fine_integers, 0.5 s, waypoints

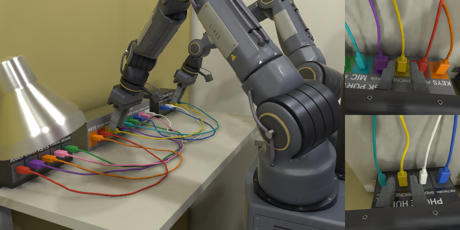R 590 -406 63, 42 0 -91, 0 100 0, 25. L 590 4 62, 42 0 -91, 0 100 0, 25. Base. Camera -4 818 345, 43 -87 -25, -89 -45 0
58963,-40624,6319,-2,27059,50,2495,58966,429,6187,60,27089,18,2496,0,0,0

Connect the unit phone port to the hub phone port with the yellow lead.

53626,-41628,14061,6,27046,52,4995,53449,1429,13937,63,27083,11,4996,-11,-2,0
